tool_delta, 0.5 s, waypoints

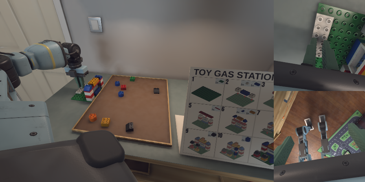R 249 246 -69, 0 100 0, 60 0 -80, 110. L -334 384 620, 0 100 0, 98 0 -19, 13. Base. Head 53 34. Camera 424, 0 57 82, 100 0 0

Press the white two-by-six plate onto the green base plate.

R500500500 L500500526501500500500 B500500500 E499500
